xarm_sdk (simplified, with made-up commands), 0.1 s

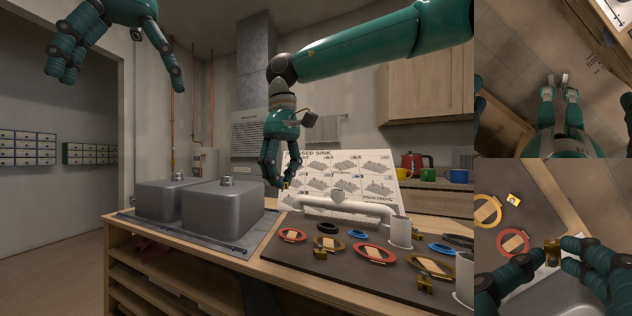R 507 -215 183, 0 1 -100, -24 97 1, 13, tips 0 -15 145, 12 14 146, -12 14 146. L 468 71 349, 0 0 -100, 0 -100 0, 126, tips 0 75 145, 12 -74 147, -12 -74 147. Base. Head -16 0. Camera 194 -25 230, 96 -27 0, -27 -96 0
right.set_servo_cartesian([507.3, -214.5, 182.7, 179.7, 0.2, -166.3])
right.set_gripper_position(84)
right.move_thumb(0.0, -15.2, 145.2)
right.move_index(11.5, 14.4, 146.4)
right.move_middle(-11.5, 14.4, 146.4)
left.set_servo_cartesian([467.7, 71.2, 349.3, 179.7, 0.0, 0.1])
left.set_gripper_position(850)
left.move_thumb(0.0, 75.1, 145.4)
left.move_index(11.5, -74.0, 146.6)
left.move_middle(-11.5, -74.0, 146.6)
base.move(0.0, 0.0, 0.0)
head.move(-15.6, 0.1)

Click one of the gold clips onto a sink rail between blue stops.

right.set_servo_cartesian([507.8, -214.2, 182.5, 179.6, 0.3, -166.3])
right.set_gripper_position(0)
right.move_thumb(0.0, -10.2, 143.3)
right.move_index(11.5, 11.0, 145.4)
right.move_middle(-11.5, 11.0, 145.4)
left.set_servo_cartesian([468.3, 71.5, 349.1, 179.8, 0.0, 0.1])
base.move(-4.8, -34.7, 5.7)
